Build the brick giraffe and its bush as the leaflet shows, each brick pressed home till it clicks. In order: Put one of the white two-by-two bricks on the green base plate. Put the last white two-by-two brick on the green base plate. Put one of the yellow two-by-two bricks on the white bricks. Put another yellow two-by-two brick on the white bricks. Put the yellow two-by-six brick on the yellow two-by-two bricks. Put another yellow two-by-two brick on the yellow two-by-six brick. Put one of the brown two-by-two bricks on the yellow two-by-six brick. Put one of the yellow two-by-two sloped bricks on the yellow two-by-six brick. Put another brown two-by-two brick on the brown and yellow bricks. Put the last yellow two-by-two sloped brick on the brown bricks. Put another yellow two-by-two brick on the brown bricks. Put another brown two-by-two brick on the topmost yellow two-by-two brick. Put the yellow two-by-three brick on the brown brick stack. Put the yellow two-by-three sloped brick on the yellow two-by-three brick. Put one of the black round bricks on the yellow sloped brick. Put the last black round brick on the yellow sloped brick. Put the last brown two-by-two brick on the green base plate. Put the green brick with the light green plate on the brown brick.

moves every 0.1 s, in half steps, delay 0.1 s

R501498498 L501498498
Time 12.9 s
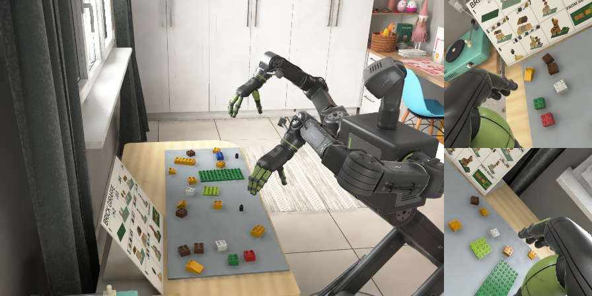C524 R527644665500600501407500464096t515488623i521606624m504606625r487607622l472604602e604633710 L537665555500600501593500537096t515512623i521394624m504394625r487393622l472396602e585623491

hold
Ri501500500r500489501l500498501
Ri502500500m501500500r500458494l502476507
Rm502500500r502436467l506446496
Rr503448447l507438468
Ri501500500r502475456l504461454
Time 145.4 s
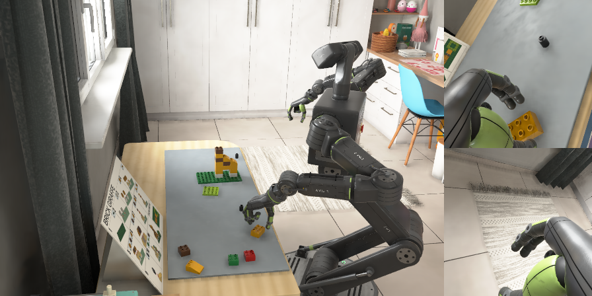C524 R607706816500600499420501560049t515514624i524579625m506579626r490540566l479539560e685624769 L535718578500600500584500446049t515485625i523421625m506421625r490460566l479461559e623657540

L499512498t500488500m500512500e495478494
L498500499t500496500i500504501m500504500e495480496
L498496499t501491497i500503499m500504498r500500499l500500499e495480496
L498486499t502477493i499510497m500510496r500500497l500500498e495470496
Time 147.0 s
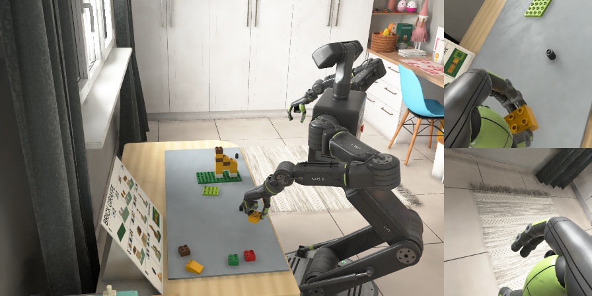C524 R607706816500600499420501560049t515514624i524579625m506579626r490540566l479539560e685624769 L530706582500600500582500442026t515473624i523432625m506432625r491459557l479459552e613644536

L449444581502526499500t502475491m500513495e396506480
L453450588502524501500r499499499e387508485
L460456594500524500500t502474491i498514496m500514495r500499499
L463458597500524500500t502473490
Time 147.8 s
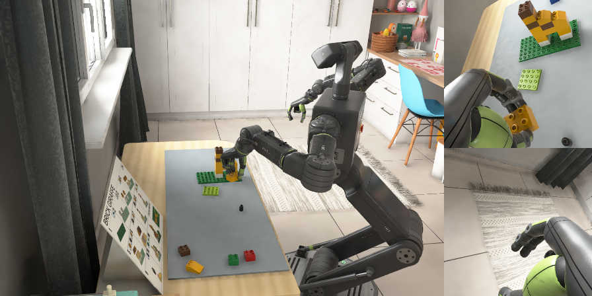C524 R607706816500600499420501560049t515514624i524579625m506579626r490540566l479539560e685624768 L513686622501600501556501417026t515473624i523432625m507432625r490458556l478458551e560645538

L473470605502524499500
L475472605502524499500
L475474607502526501500
L476478608502526501500e409488588
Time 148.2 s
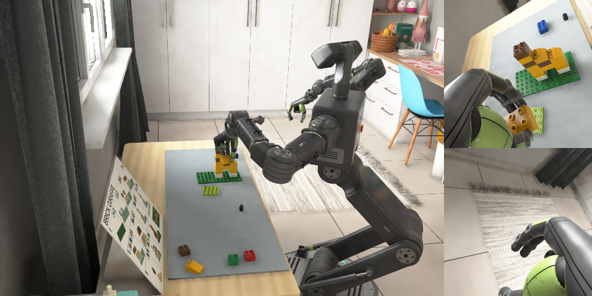C524 R607706816500600499420501560049t515514624i524579625m506579626r490540566l479539560e685624768 L508679645502600502539501408026t515473624i523432625m506432625r490457556l478458551e535645554

L476484608502526501500e421486591
L476490608502526501500e430492596
L477502606502524499500e439500599
L479510598502520499500
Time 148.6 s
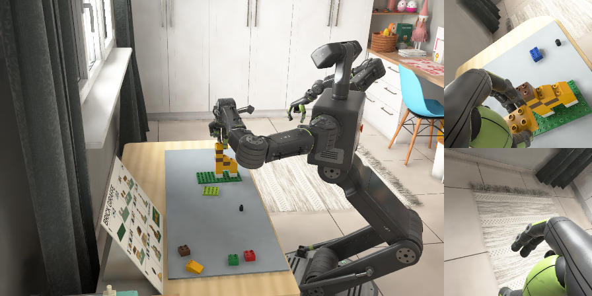C524 R606706816500600499420501560049t515514624i524579625m506579626r490540566l479539560e685624768 L503676669503600502520502402026t515473624i523432625m506432625r490457556l478458551e519643575

L486526569502512501500
L493532538
L497522512
L499506502
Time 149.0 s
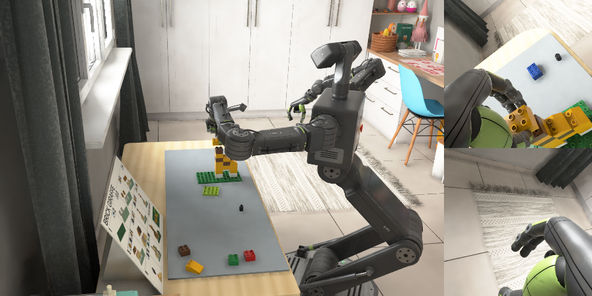C524 R606706816500600499420501560049t515514624i524579625m506579626r490540566l479539560e685624768 L500682683504600502513502401026t515473624i523432625m506432625r490457556l478458551e515645585

hold
hold
hold
hold
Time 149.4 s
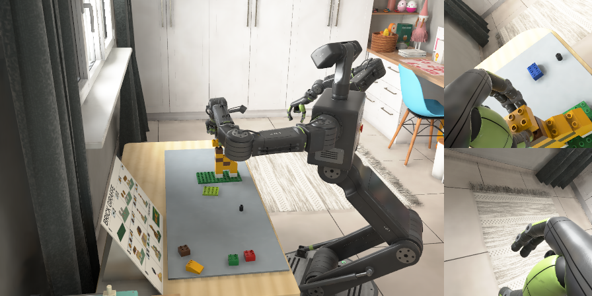C524 R606706816500600499420501560049t515514624i524579625m506579626r490540566l479539560e685624768 L500682683504600503513502401026t515473624i523432625m506432625r490457556l478458551e515645585

L499498496
L500498494
hold
hold
hold
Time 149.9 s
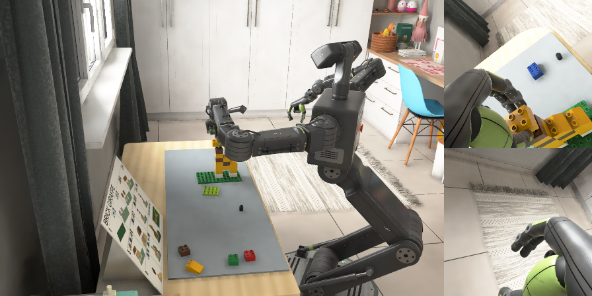C524 R606706816500600499420501560049t515514624i524579625m506579626r490540566l479539560e685624768 L500682683504600503513502401026t515473624i523432625m506432625r490457556l478458551e515645585

L500506494499500502500
L498514491499498504500
L498514491
L499508496
L497502497
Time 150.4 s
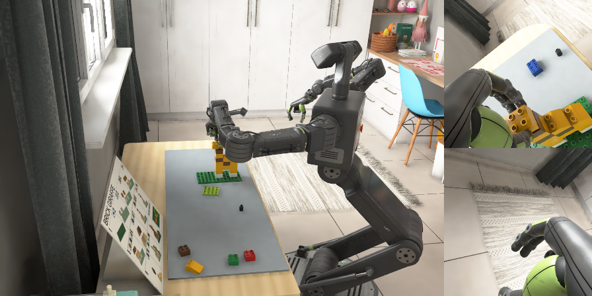C524 R606706816500600499420501560049t515514624i524579625m506579626r490540566l479539560e685624768 L500684682502600502514502401026t515473624i523432625m506432625r490457556l478458551e516646583

hold
L499502496
L504502495
L504502499
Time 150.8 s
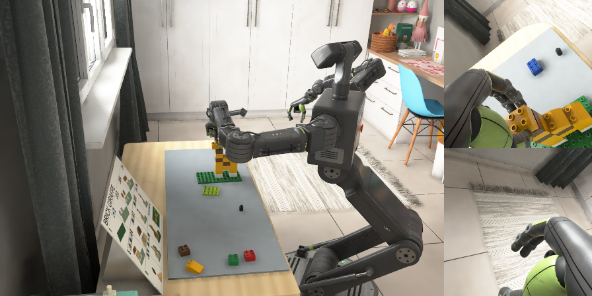C524 R606706816500600499420501560049t515514624i524579625m506579626r490540566l479539560e685624768 L500684681502600503514502401026t515473624i523432625m506432625r490457556l478458551e516646583

L501502502
L497502503
L494502500
L497504497
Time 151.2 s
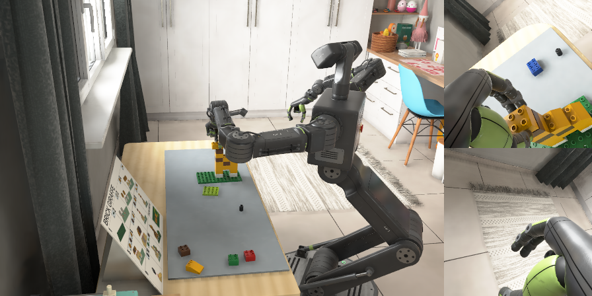C524 R607706816500600499420501560049t515514624i524579625m506579626r490540566l479539560e685624768 L499684682502600502514502401026t515473624i523432625m506432625r490457556l478458551e516646584

L501506496
L501514496
L501524496
L501522496
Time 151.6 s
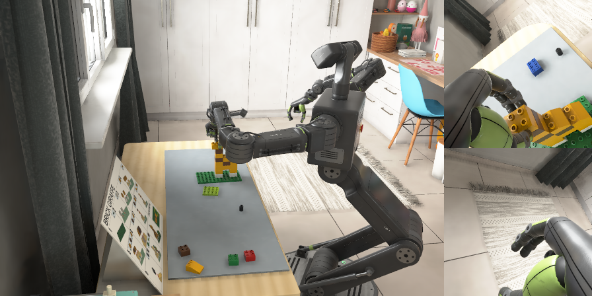C524 R607706816500600499420501560049t515514624i524579625m506579626r490540566l479539560e685624768 L499685682501600503514503401026t515473624i523432625m506432625r490457556l478458551e516647583

L501518496
Lt503471489i499515496m500516494
hold
Lt502477493i499512497m500512496
L501510498t500492498i499504499m499504499
L501502498t500501500i499499500m499499500
L501500498t500503500i500497500m500497500
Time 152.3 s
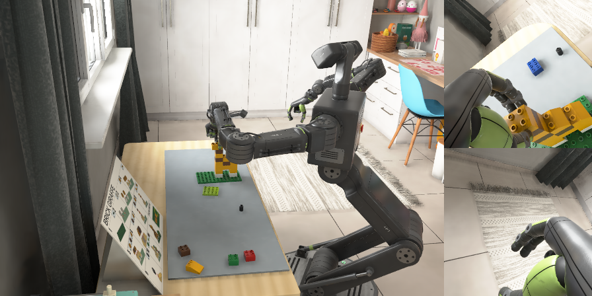C524 R607706816500600499420501560049t515514624i524579625m506579626r490540566l479539560e685624768 L499685682502600503514503401027t514474624i523432625m506432625r490457556l478458551e516647584

L501496498t500501500i500499500m500499500
L501482498t500502500i500498500m500498500
L500470494t500510500i500491500m500491500r500501502l500501501
L497466474500492500500i500490500r500500504l500501504
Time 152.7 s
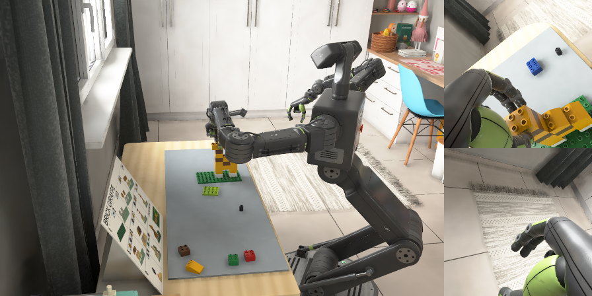C524 R606706816500600499420501560049t515514624i524579625m506579626r490540566l479539560e685624768 L500683682502600502514502401032t514476624i523429625m506429625r490457556l478458551e516646584

L493470448500482500500i501494500m500494500r500501504l500501503e519482456
L491480431500472500500r500503504l501501505e528486440
L491490424500466500500r500503504l500500503e533492437
Re500504500 L489496424500464500500r500501504l500500503e538494436
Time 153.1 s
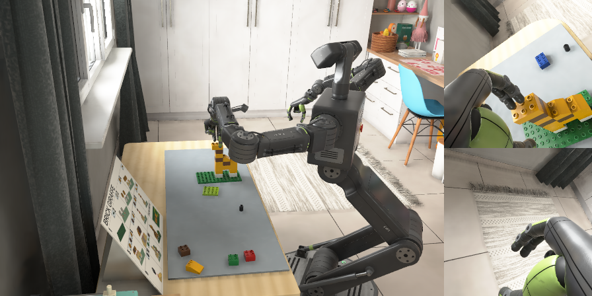C524 R606706816500600499420501560049t515514624i524579625m506579626r490540566l479539560e685623769 L498678670502600503529502404049t514485624i524421625m506421625r490459561l478460556e521643572

L489498424500462500500r500499503l500500502
L491500424498462499500r500500502
L489498424498462499500r500500502
L489504424500462500500
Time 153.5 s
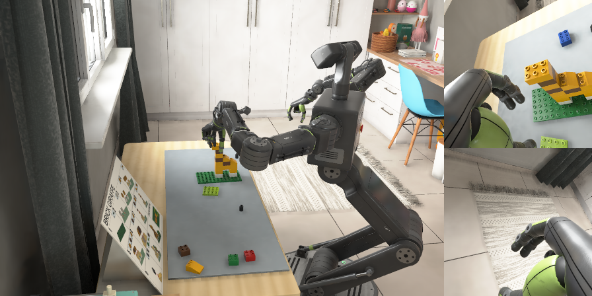C524 R607706816500600499420501560049t515514624i524579625m506579626r490540566l479539560e685624768 L496678654501600503555502417049t514486624i524421625m506421625r490460565l478460558e531643559

L489506424500462500500l501501501
L489506424498464499500
L489506426498464499500
L489508426498462501500
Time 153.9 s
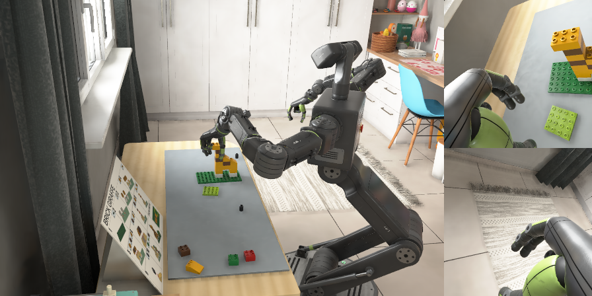C524 R607706816500600499420501560049t515514624i524579625m506579626r490540566l479539560e685624768 L494679637500600503576502435049t514486624i524421625m506421625r490460566l479461559e541644549

L491508426498462501500
L489510426498462499500
L489512426498462499500
L489512426498462499500
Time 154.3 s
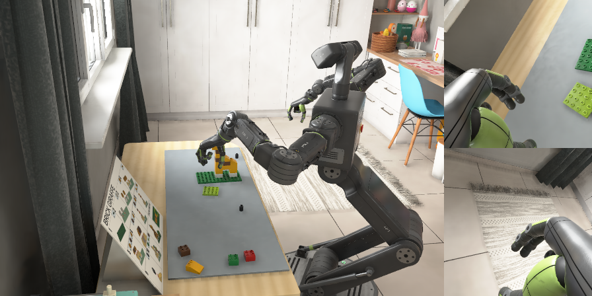C524 R607706816500600499420501560049t515514624i524579625m506579626r490540566l479539560e685624768 L492681621499600502592502460049t514486624i524421625m506421625r490460566l479461559e551645543

L489512426500462500500
L489514426498462499500
L489514426498464499500
L488514428498464499500
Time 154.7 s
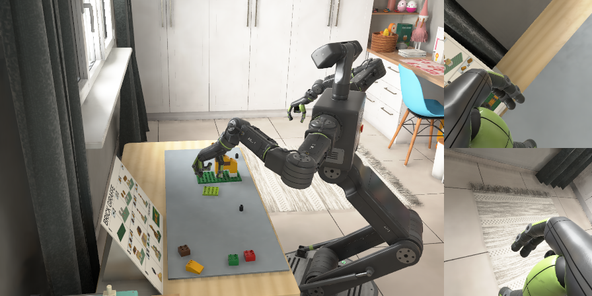C524 R607706816500600499420501560049t515514624i524579625m506579626r490540566l479539560e685624768 L490684605499600501599501488049t514486624i524421625m506421625r490460566l479461559e560645538

L488516428498462499500
L488518428498462499500e524506490
L488518428500462500500e521506492
L488518428500462500500e519504493
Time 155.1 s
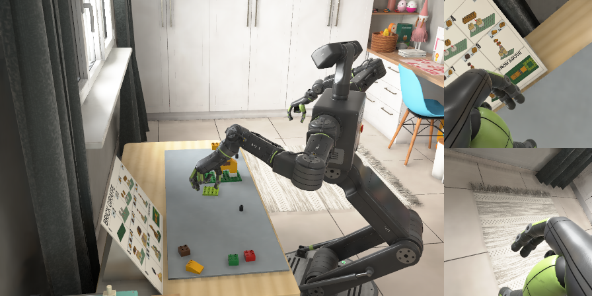C524 R607706816500600499420501560049t515514624i524579625m506579626r490540566l479539560e685625768 L488688589499600501599501516049t514486624i524421625m506421625r490460566l479461559e565646536

L490518428498462499500e514500494
L490520428498462499500e509500497
L487520430498462499500e507498496
L487522430498462499500e503500497
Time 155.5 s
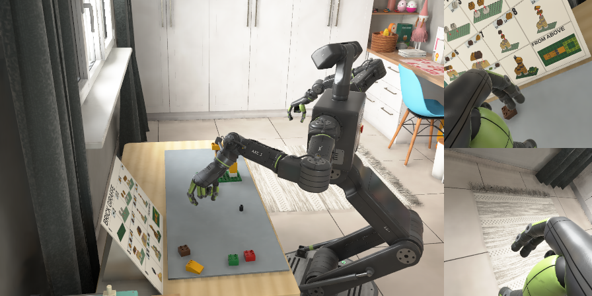C524 R607706816500600499420501560049t515514624i524579625m506579626r490540566l479539560e685625768 L486692573499600500590501544049t514486624i524421625m506421625r490460566l479461559e568646535

L489524430498462499500e501500498
L490526428500462500500e498500499
L489526430500462500500e496500501
L489526430498464499500e491500502
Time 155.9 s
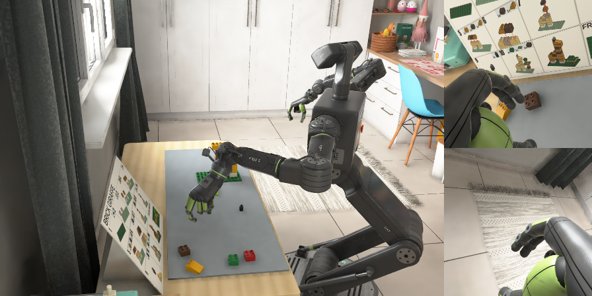C524 R607706816500600499420501560049t515514624i524579625m506579626r490540566l479539560e685624768 L484697557499600501574500568049t514486624i524421625m506421625r490460566l479461559e568646535

L489526432498464499500e486500504
L488530434498462499500e482500505
L489534432498464499500e482502505
L489540430500470500500
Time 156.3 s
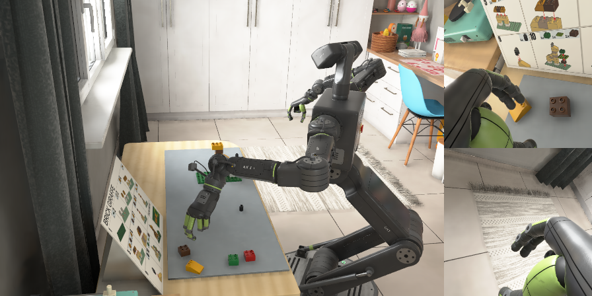C524 R607706816500600499420501560049t515514624i524579625m506579626r490540566l479539560e685625768 L482704542500600500552500586049t514486624i524421625m506421625r490460566l479461559e565646536

L489546430500478500500
L493546446498488499500
L495540467
L496522486499500502500
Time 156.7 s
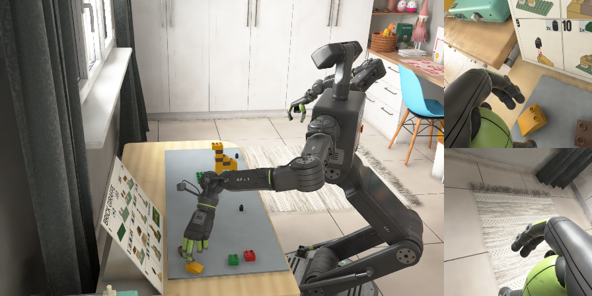C524 R607706816500600499420501560049t515514624i524579625m506579626r490540566l479539560e685625768 L480714529501600500540500592049t514486624i524421625m506421625r490460566l479461559e562647537

hold
hold
hold
L500500500
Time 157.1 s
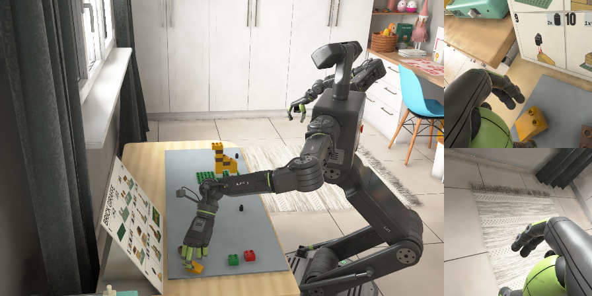C524 R607706816500600499420501560049t515514624i524579625m506579626r490540566l479539560e685625768 L480716528500600500540500592049t514486624i524421625m506421625r490460566l479461559e562647537

hold
L499510502
L498528501
L498532499t501488500i500512500m501511500
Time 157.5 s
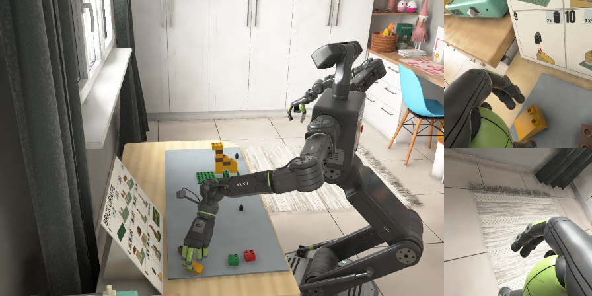C524 R607706816500600499420501560049t515514624i524579625m506579626r490540566l479539560e685625768 L480719527500600500540500592049t514486624i524421625m506421625r490460566l479461559e562647538

L498520499
Lt500489500i500512500m500512500
L499498502t500498500m500505500
L499488502t500497499i499503499m500502499
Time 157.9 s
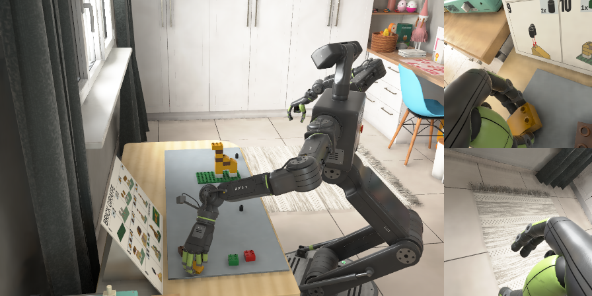C524 R607706816500600499420501560049t515514624i524579625m506579626r490540566l479539560e685625768 L480721527500600500540500592029t515477624i524433626m506432626r490460566l479461559e561647538

L498478501t502481495i499508498m500507497r500500498l500500498
L499466504t504467488i498514495m499513494r500500497
L500454513t504464486i498517494m499516493l501500497
L500458515t504464486i497519494m499518493r500500497
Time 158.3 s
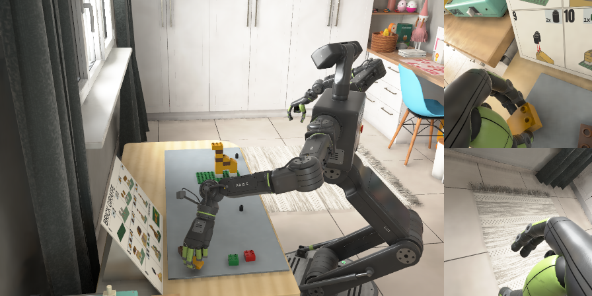C524 R607706816500600499420501560049t515514624i524579625m506579626r490540566l479539560e685625768 L480714528500600500540500592026t515474624i524433625m506433625r490460564l479461557e563646537

L500478508t504465486r500500497l501499497
Lr500500497
Lt503467487i498518494m499516493r500500497l500500498
Lt503471489i499516495m499514494r500500497l500500498
Lt502473491i499515496m499513495l500500498
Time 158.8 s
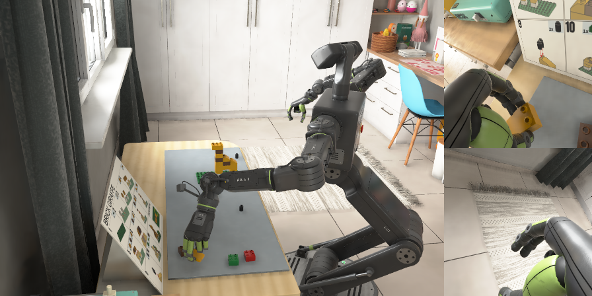C524 R607706816500600499420501560049t515514624i524579625m506579626r490540566l479539560e685625768 L480712529500600500540500592026t515474624i523434625m507433625r491460560l479460554e563646537

Lt502476492i499513496m499512496r500499498l500499498
L499500504t502478493i498512496m499511496
Lt502479494m499510496r499499498l500499499
Lt502480494i498511497r499499499
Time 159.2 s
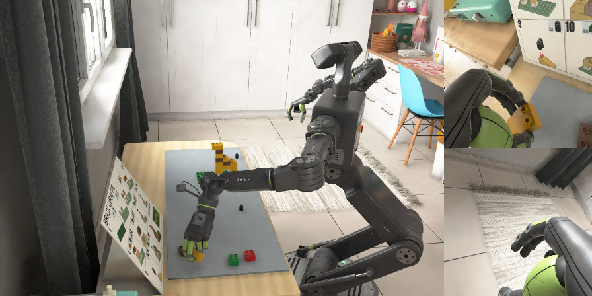C524 R607706816500600499420501560049t515514624i524579625m506579626r490540566l479539560e685625768 L480712530500600500540500592026t515474624i524433625m506433625r491459558l479459552e563646537

Lt502479494l500499499
Lt502474491i499513496m500512495r500498499
L499498504t503471490i499516495m500514495
L499486516500506500500t503470489m500514494
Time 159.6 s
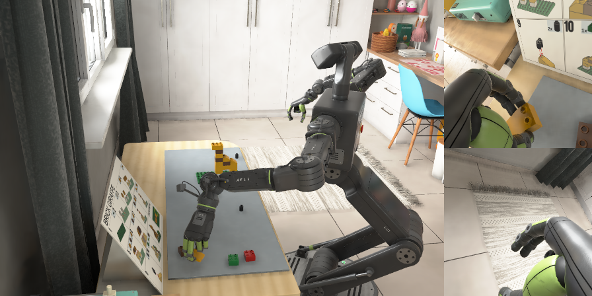C524 R607706816500600499420501560049t515514624i524579625m506579626r490540566l479539560e685625768 L480712530500600500540500592026t515474624i524433625m506433625r490458556l478458551e563646537

L501472534500512500500i498516495
L504464549500522500500
L507464562500532500500i497515495
L507466567500536500500t502472490m499514495e519504491
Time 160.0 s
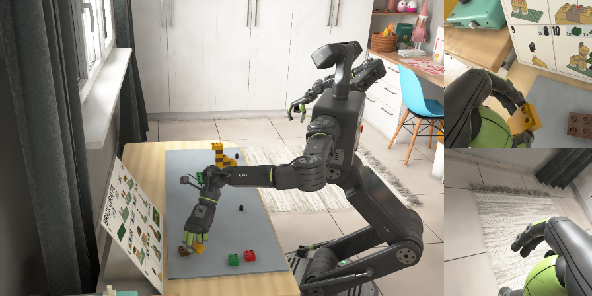C524 R607706816500600499420501560049t515514624i524579625m506579626r490540566l479539560e685625768 L481706538500600500551500586026t515474624i524434625m507433625r490457556l478458551e566646536

L507468569501538498500
L507468569501538498500t502474491i499514496m499513495
L508470571501538498500
L508472571502538501500m499512495
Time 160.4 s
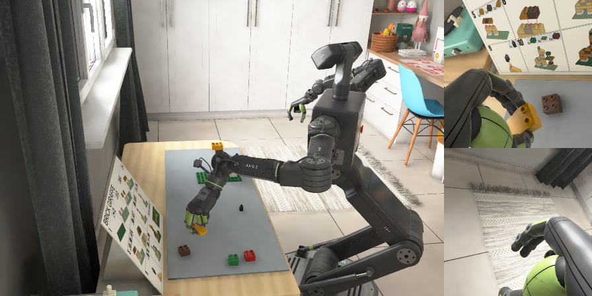C524 R607706816500600499420501560049t515514624i524579625m506579626r490540566l479539560e685625768 L483699553500600499573501568026t515474624i524434625m506433625r490457556l478458551e569646535

L506472571502538501500t502475492
L506474571501538498500
L506474573501538498500
L506476573502538501500
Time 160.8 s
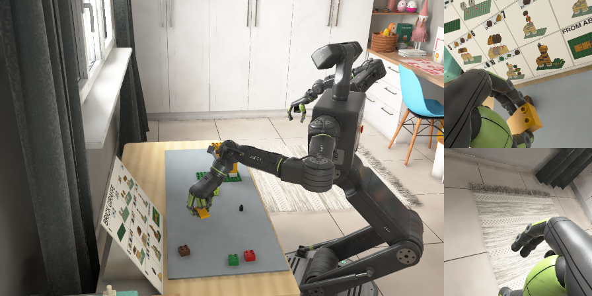C524 R607706816500600499420501560049t515514624i524579625m506579626r490540566l479539560e685625768 L485693568500600499590500545026t515474624i524434625m506433625r490457556l478458551e569646535

L506476571502538501500
L508476571501540498500
L508478573501540498500
L506478573502538501500t502476492i498513496
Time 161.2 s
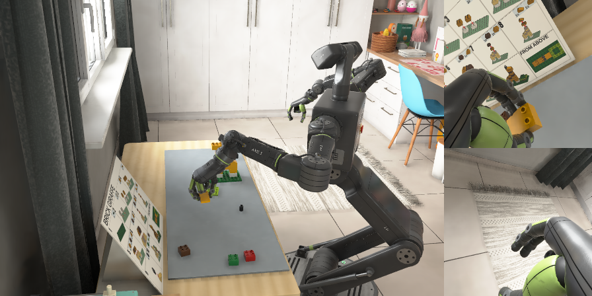C524 R607706816500600499420501560049t515514624i524579625m506579626r490540566l479539560e685625768 L487688584500600499599500516026t515474624i524434625m506433625r490457556l478458551e566646536

L506480573502538501500
L506480573500538500500
L508480573501538498500t502475492
L508480573502538499500
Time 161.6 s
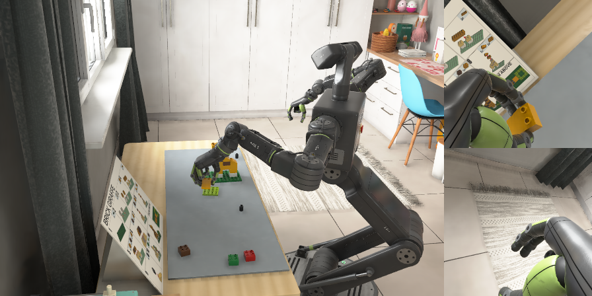C524 R607706816500600499420501560049t515514624i524579625m506579626r490540566l479539560e685625768 L488683600499600499599501487026t515474624i524434625m506433625r490457556l478458551e559646538

L508482571502538501500
L508482573500538500500
L508484573501538498500e458492523
Re495492503 L506484573502538499500e457488525
